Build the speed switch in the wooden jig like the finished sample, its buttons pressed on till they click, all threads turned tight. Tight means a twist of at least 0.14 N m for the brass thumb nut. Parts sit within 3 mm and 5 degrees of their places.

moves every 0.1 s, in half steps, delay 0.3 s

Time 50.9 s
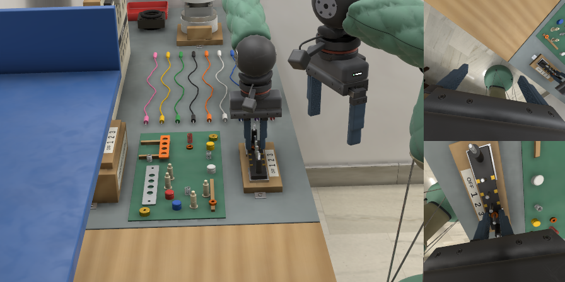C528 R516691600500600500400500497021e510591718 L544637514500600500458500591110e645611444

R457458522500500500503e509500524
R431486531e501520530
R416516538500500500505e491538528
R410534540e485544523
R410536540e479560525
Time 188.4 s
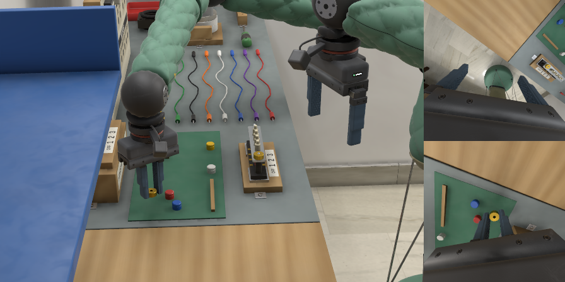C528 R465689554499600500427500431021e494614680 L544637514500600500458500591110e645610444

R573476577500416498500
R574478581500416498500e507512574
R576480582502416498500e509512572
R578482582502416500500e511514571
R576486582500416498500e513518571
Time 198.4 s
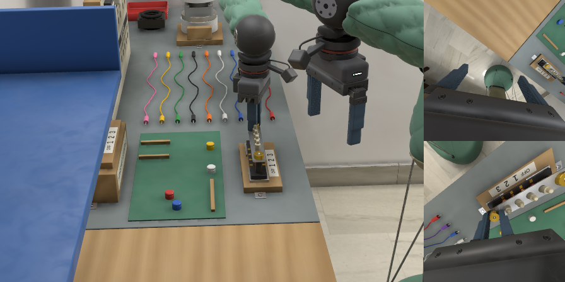C528 R516684608500600500452500412021e506614733 L544637514500600500458500591110e645611444

R502498504500612500500e504478490
R502498504500612500500
R502498502500612500500e504478490
R502498502500612500500
R502498502500614500500e505476488
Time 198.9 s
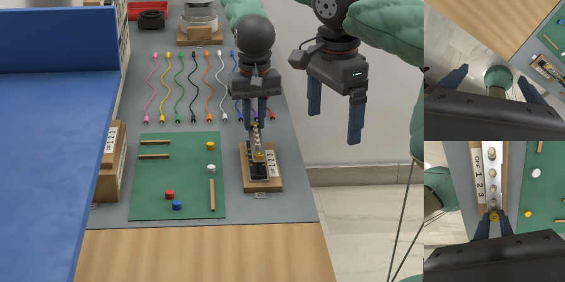C528 R516684608500600499400500498021e508608733 L544637514500600500458500591110e645611444

R502498502500612500500
R504498502500614500500e507474486
R504498502500616500500
R502498502500612498500e507472486
R502498502500612498500
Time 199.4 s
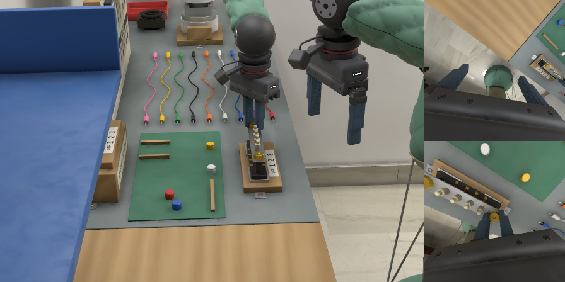C528 R516684608500600500447500585021e510601731 L544637514500600500458500591110e645611444

R502498502500614500500e509470484
R502498502500614500500
R502498502500612500500e511468482
R502498502500606500500
R502498500500568500500
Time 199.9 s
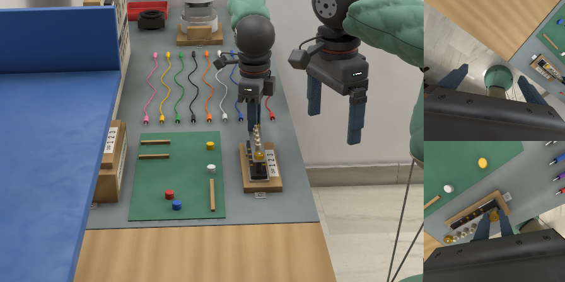C528 R516684608500600500546500589021e514593729 L544637514500600500458500591110e645611444

R502498500500526500500
hold
hold
R502498502500500500510
R502498502500500500504
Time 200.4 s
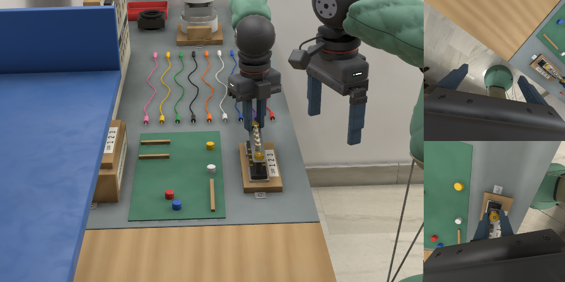C528 R516684608500600500589500546021e516588728 L544637514500600500458500591110e645611444

R502498502500492500500
R502496502500452500500e488516495
R502496502500410500500
R500498502500390500500e478538501
R500498502500384500500
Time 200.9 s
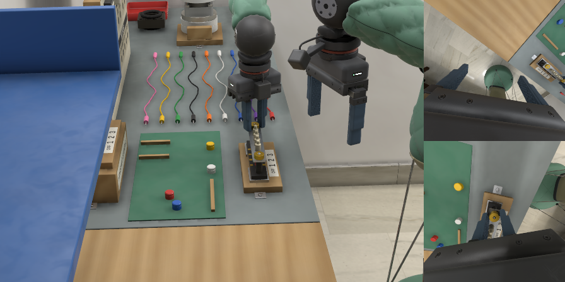C528 R516684608500600500586500551025e515589728 L544637514500600500458500591110e645611444

R502498502500384500500e480538501
R502498502500382500500
R502498500500384500500e482536499
R502498500498386500500e486530499
R502498500498384500500
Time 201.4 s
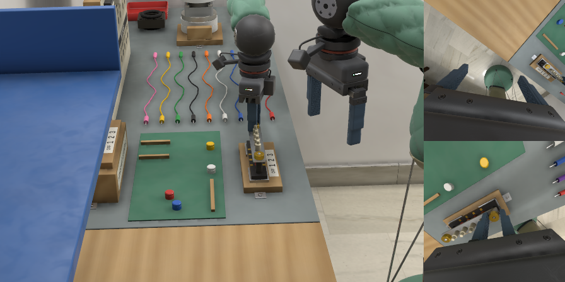C528 R516684608500600500502500600025e511599731 L544637514500600500458500591110e645611444

R502498502500384500500e484534499
R502498502500382500500e486530497
R502496502500386500500
R502496502500384500500e488528497
R500498502500384500500
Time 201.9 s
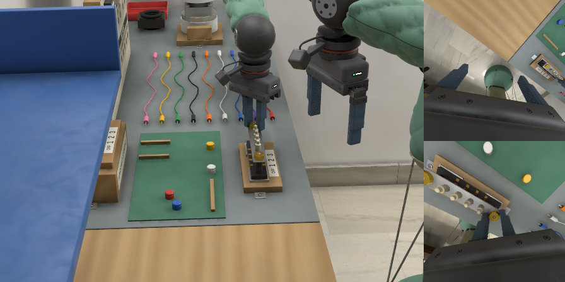C528 R516684608500600500414500551025e508606732 L544637514500600500458500591110e645611444

R500498500500384500500e486528495
R502498500500386500500
R502498500500384500500e488524495
R502498502500384500500
R502496502500386500500e492520498
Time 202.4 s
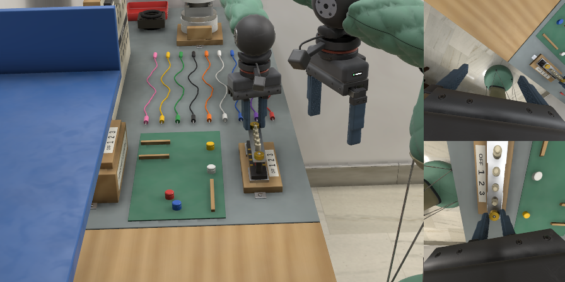C528 R516684608500600500413500450025e506613733 L544637514500600500458500591110e645611444

R502498502500384500500
R502498500500382500500e490524496
R502498500500382500500
R502498502500384500500e490524494
R502498502500384500500
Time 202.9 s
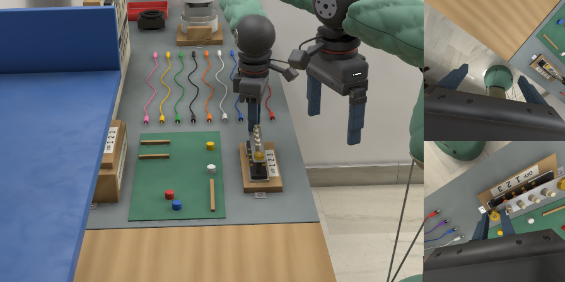C528 R516684608500600500500500400025e505618733 L544637514500600500458500591110e645611444

R502498502500384500500e492520494
R502498502500394500487
R502496500500430500500
R500498500500474500500
hold
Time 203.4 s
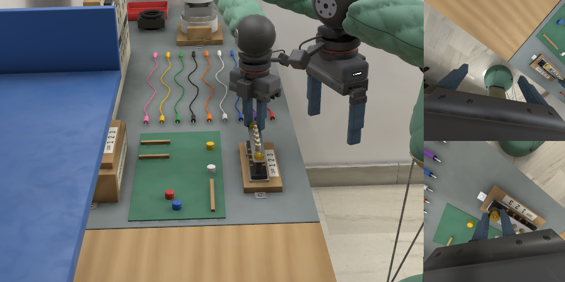C528 R516684608500600500587500451025e503623734 L544637514500600500458500591110e645611444

R502498502500508500500
R502498502500548500500e500490492
R502498500500590500500
R502498500500612500500e502480492
R502498502500616500500
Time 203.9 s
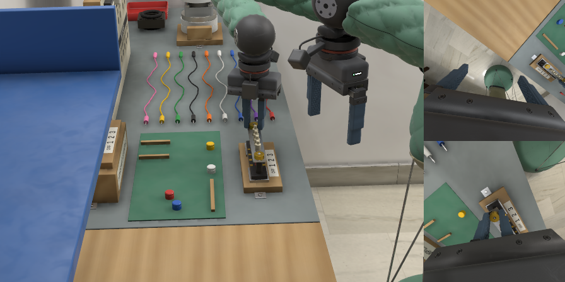C528 R516684608500600500594500465021e503623734 L544637514500600500458500591110e645611444

R502498502500616500500e502484494
R500498502500616500500
R500498502500614500500e502482492
R500498502500614500500
R500498502500614500500e502482492
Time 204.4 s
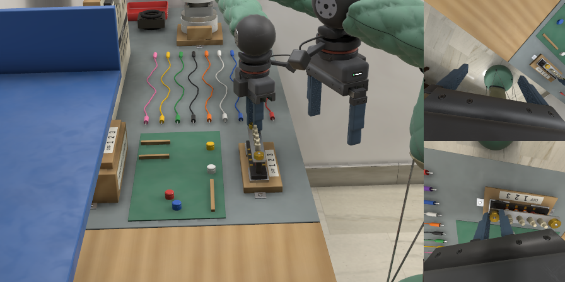C528 R516684608500600500519500402021e505618733 L544637514500600500458500591110e645611444

R502498504500616500500
R502498504500616502500e504478492
R502498504502618500500
R502498504502614500500e503480488
R502498504502616500500
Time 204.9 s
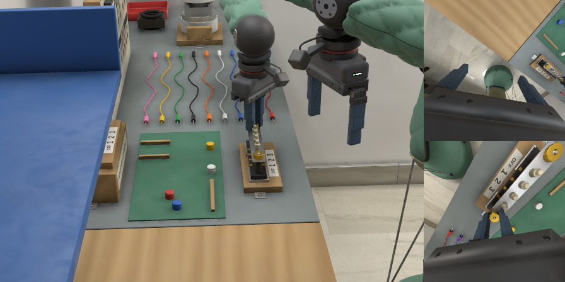C528 R516684608500600499424500435021e506612733 L544637514500600500458500591110e645611444

R502498506500616500500e504478490
R504498506500616500500
R504498504500614498500e505476488
R504498504502616498500
R502498504502618498500e507472486
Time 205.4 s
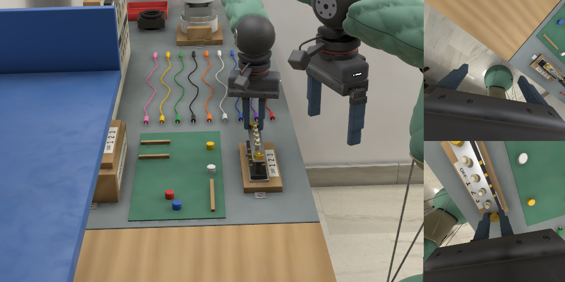C528 R516684608500600499406500533021e508606732 L544637514500600500458500591110e645610444

R504498504500616500500
R504498504500614500500e509472486
R504498502500616500500
R504498502500616498500e507470482
R502498502502614498500
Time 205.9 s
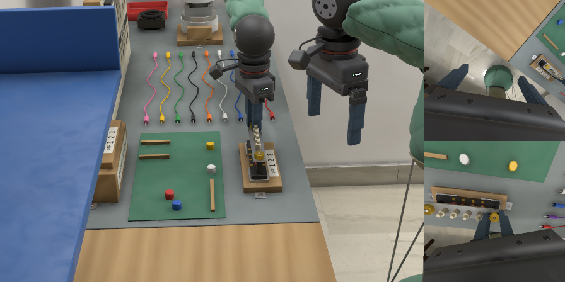C528 R516684608499600499482501598021e511599731 L544637514500600500458500591110e645611444

R502498500502616498500e509466478
R502498500502606500500
R504498500500570500500
hold
R502496502500504500500
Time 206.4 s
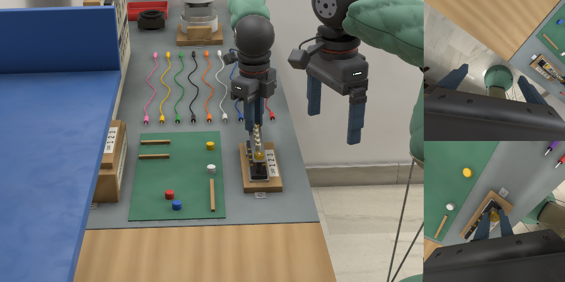C528 R516684608500600500577500564021e515590728 L544637514500600500458500591110e645611444

hold
R502498502500500500510
R502498502500500500504
R502496502500492500500
R502496500500452500500
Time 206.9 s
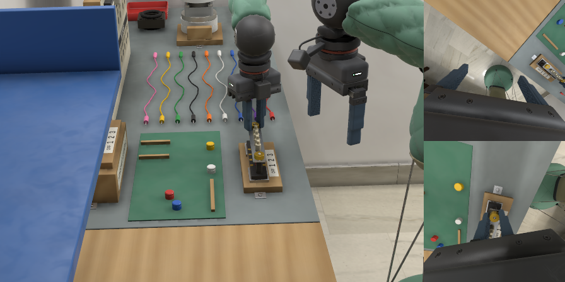C528 R516684608500600500589500546022e515589728 L544637514500600500458500591110e645611444

R502498500500410500500e482530499
R500500502500390500500
R500498502500384500500e480536503
R502498502500384500500
R502496502500384500500e482534501
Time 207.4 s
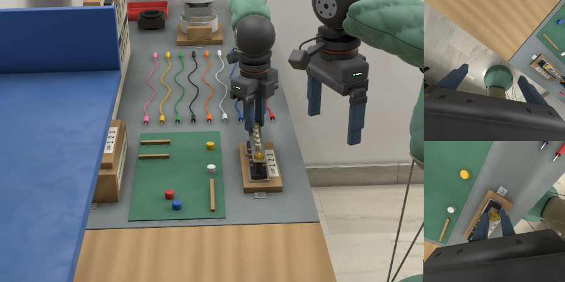C528 R516684608500600500553500585025e513594729 L544637514500600500458500591110e645611444

R502498502500384500500
R502498500498382500500e484534499
R502498500498386500500
R502498502500384500500e486530499
R502498502500384500500
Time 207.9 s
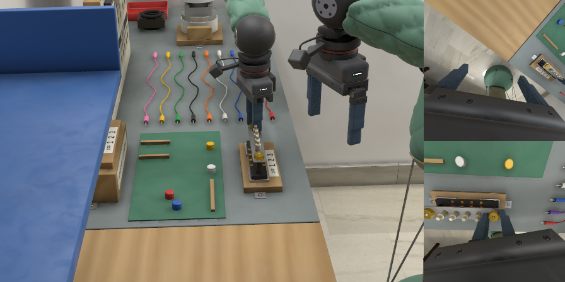C528 R516684608500600500451500587025e510602731 L544637514500600500458500591110e645611444

R502496500500382500500e486528497
R502498502500384500500
R502498502500384500500e488526497
R502498502500386500500
R500496500500386500500e488526495
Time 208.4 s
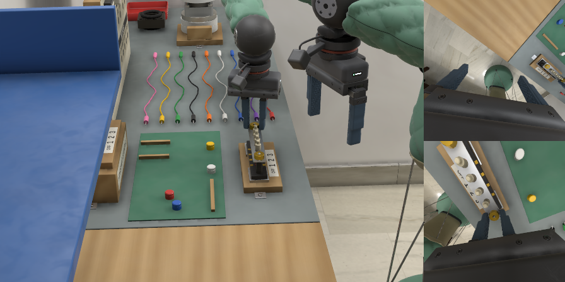C528 R516684608500600500400500500025e507609732 L544637514500600500458500591110e645611444

R502498500500384500500e488526495
R502498502500382500500e490524496
R502498502500384500500
R502498500500384500500e490522496
R502498500500386500500
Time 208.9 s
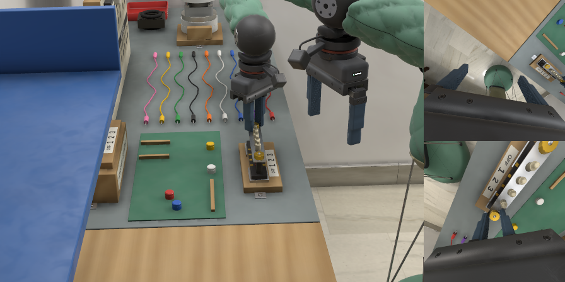C528 R516684608500600500451500413025e505615733 L544637514500600500458500591110e645611444

R502498502500384500500e492520496
R502498502500384500500
R502496502500386500500e490526494
R502498502500384500500e490526492
R500498502500392500487
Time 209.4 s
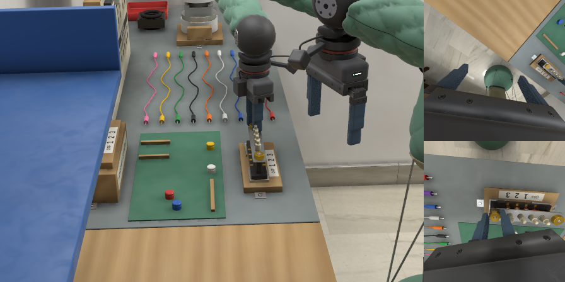C528 R516684608500600500551500414025e504620733 L544637514500600500458500591110e645611444

R502498500500432500500e494512494
R502496500500472500500
R502496500
R502496500500508500500
R502496500500548500500
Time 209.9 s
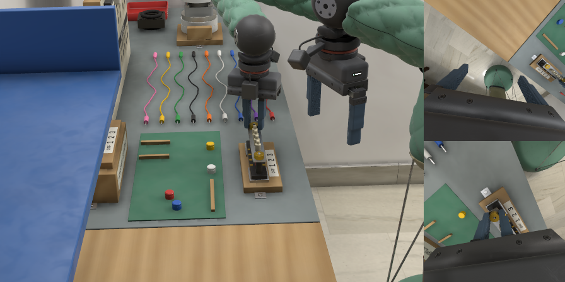C528 R516684608500600500596500470020e503624734 L544637514500600500458500591110e645611444

R500496502500590500500e500490494
R500496502500612500500
R502496502500614500500e502482494
R502498502500614502500
R502496500500616502500e502480492
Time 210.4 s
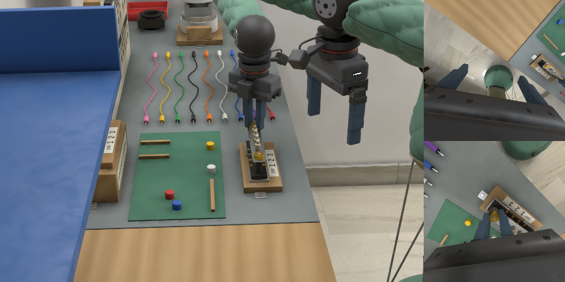C528 R516684608500600500566500425020e504622733 L544637514500600500458500591110e645611444

R500496502500614500500
R500496502500614500500e502482492
R502496502500618500500
R502498502500616502500e502480492
R502496504500616500500
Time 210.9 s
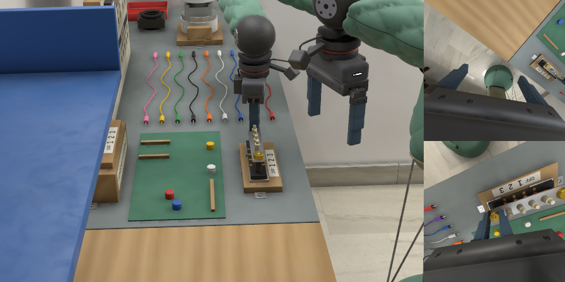C528 R516684608501600500468500405020e505616733 L544637514500600500458500591110e645611444

R502496504500616500500e504478492
R502496504502616500500
R502496504502616500500e505474488
R502496504500614500500
R502496504500616500500e504478490
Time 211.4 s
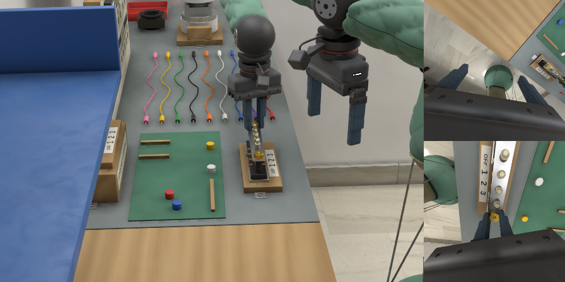C528 R516684608500600500402500482020e507610733 L544637514500600500458500591110e645611444

R502496504500614498500
R504498504500616498500e507474488
R504496504502616500500
R504496504502618500500e507470484
R504496504500614498500
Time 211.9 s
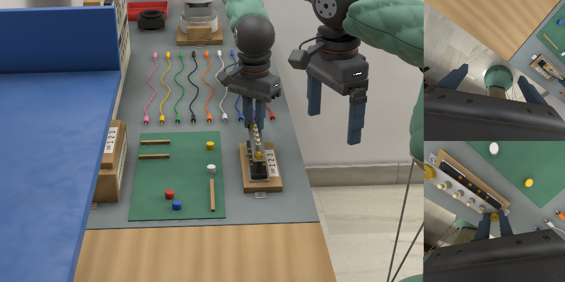C528 R516684608500600499435501576020e509604732 L544637514500600500458500591110e645611444

R504498502500616498500e507472486
R504498502500616498500
R504498502500618500500e509466480
R502498502502616500500
R502498500502608498500e509466476
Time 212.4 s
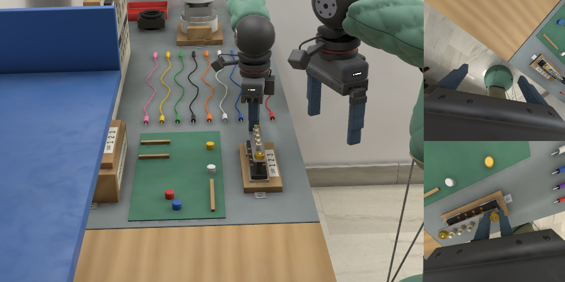C528 R516684608500600499534501594020e512596730 L544637514500600500458500591110e645611444

R502498500500570498500
hold
hold
R502496502500500500500
R502496502500500500510
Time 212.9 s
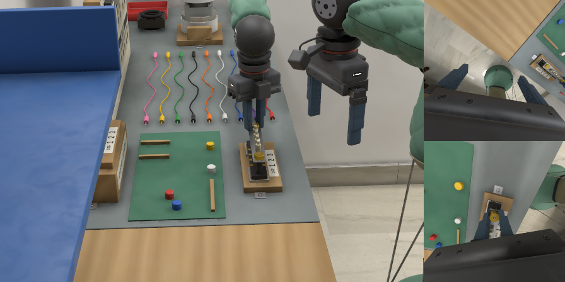C528 R516684608500600500589500547020e515589728 L544637514500600500458500591110e645611444

R502496502500500500505
hold
R502498500
hold
hold
R502498502500492500500
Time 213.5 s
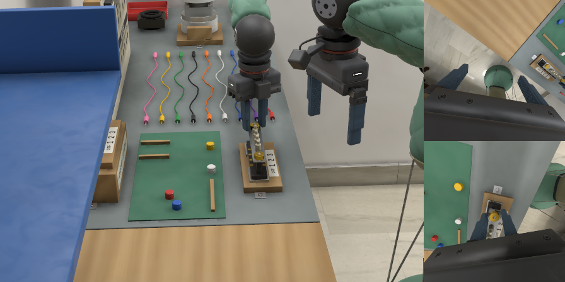C528 R516684608500600500589500546025e515589728 L545637514500600500458500591110e645611444

R502498502500452500500
R502498502500410500500e482532501
R500498502500390500500
R500496502500386502500e480536503
R502496502498384500500
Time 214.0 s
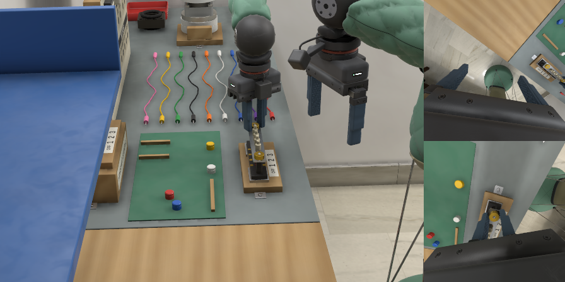C528 R516684608500600500575500566025e514592729 L545637514500600500458500591110e645611444

R502496502500382500500e482534501
R502500502500384500500
R502498500500384500500e484532497
R502498500500384500500
R502496500500386500500e486528497
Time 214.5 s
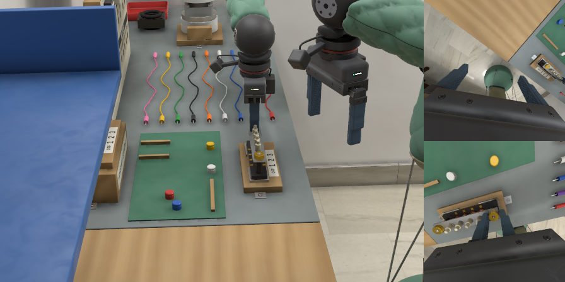C528 R516684608500600500481500598025e510601731 L544637514500600500458500591110e645611444

R502498502500384500500
R502496502498386500500e488528499
R502498502500384500500
R500498502500386500500e488526495
R502500502500384500500
